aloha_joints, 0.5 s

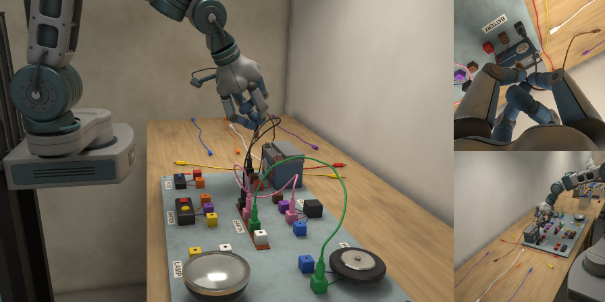R joints 101 -95 6 114 -14 32 -16, 475 -143 1023, 47 15 -87, 82 30 49, 0, tips 0 -20 157, 10 0 157, 0 -23 109, -10 0 157. Torso joints 594. Base. Camera 251 -1026 1247, 16 93 -32, 99 -17 1
[1.761, -1.650, 0.100, 1.998, -0.237, 0.558, -0.278, 0.00, 0.000, -0.020, 0.157, 0.010, 0.000, 0.157, 0.000, -0.023, 0.109, -0.010, 0.000, 0.157, 0.594, 0.000, 0.000, 0.000]

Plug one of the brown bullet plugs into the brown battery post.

[1.814, -1.645, 0.194, 2.149, -0.258, 0.279, -0.344, 0.00, 0.000, -0.020, 0.158, 0.007, 0.000, 0.156, 0.000, -0.023, 0.110, -0.008, 0.000, 0.156, 0.594, 0.000, 0.000, 0.000]
